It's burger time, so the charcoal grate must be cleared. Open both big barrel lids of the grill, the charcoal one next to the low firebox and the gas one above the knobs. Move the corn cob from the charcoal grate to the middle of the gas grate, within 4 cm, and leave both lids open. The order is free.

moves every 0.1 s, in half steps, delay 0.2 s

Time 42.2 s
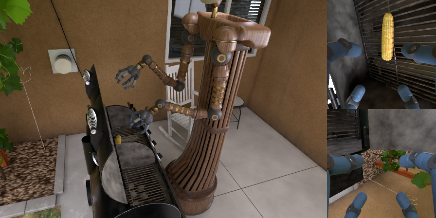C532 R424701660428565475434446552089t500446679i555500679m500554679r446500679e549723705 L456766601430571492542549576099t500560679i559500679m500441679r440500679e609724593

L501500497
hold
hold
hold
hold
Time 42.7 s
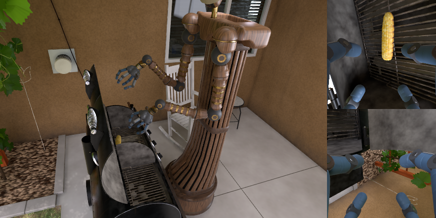C532 R424701660428565475434446552089t500446679i555500679m500554679r446500679e549723705 L456766600430571492542550576099t500560679i559500679m500441679r440500679e608724593

hold
hold
hold
hold
hold
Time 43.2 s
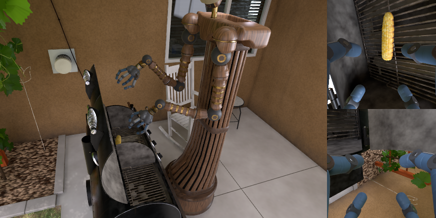C532 R424701660428565475434446552089t500446679i555500679m500554679r446500679e549723705 L456766600430571492542549576099t500560679i559500679m500441679r440500679e608724593

hold
hold
hold
hold
hold
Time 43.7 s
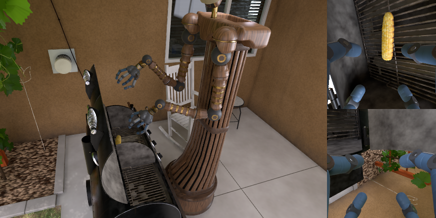C532 R424701660428565475434446552089t500446679i555500679m500554679r446500679e549723705 L456766600430571492542549576099t500560679i559500679m500441679r440500679e608724593

hold
hold
hold
hold
hold
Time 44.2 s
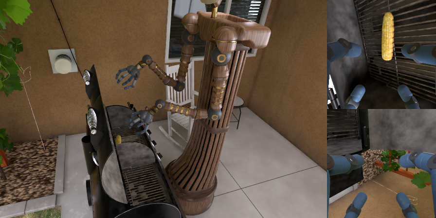C532 R424701660428565475434446552089t500446679i555500679m500554679r446500679e549723705 L456766600430571492542549576099t500560679i559500679m500441679r440500679e608724593

done
